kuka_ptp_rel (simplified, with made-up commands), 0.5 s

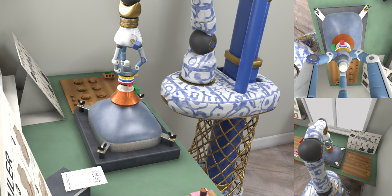R joints -20 12 2 102 0 66 56, 447 158 269, 0 1 -100, 83 -55 -1, 38, tips 0 -26 146, 24 14 146, -24 14 147. Torso joints 495. Base. Camera 819 1152 711, -37 -81 -46, -92 38 8

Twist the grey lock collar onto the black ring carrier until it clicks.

PTP_REL {A1 0.01, A2 1.05, A3 -0.01, A4 1.38, A5 -0.03, A6 -2.35, A7 -0.01}
GRIP(21.2)
SET_thumb({thumb_x 0.0, thumb_y 21.5, thumb_z -14.6})
SET_index({index_x -25.1, index_y -15.4, index_z -23.4})
SET_middle({middle_x 24.2, middle_y -14.0, middle_z -24.0})
